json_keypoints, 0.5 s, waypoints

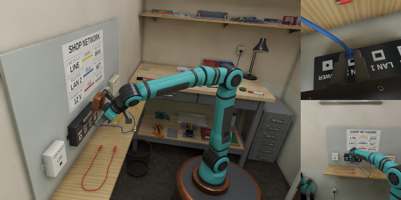R 731 328 146, 66 -1 -75, 1 100 0, 13. Camera 412 1151 713, 9 -89 -44, -99 -13 7
{"arm": {"points": [652.0, 328.3, 236.7, 730.6, 311.0, 146.2, 730.9, 344.1, 146.2]}}

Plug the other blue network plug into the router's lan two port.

{"arm": {"points": [662.5, 328.3, 235.9, 741.1, 317.5, 145.3, 741.3, 337.6, 145.3]}}
